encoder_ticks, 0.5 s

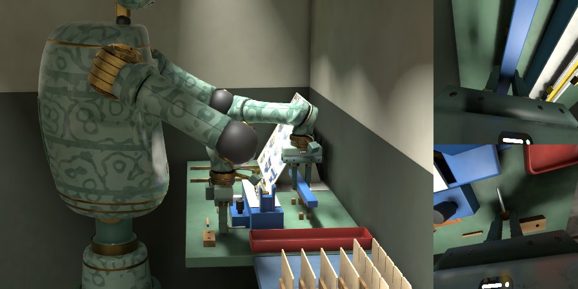R joints 68 24 -106 115 -152 93 -109, 293 -66 845, -1 0 -100, -1 -100 1, 16. L joints 60 17 -63 71 92 -113 -8, 530 121 897, -1 0 -100, -100 1 1, 25. Torso joints 391. Base. Camera 208 -1718 1425, 4 98 -21, 100 -5 -1
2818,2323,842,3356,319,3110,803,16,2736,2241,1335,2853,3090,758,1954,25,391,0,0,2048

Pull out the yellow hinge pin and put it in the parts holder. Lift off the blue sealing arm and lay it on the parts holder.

2817,2323,842,3355,319,3109,802,0,2714,2234,1333,2830,3046,802,1920,0,391,0,0,2048
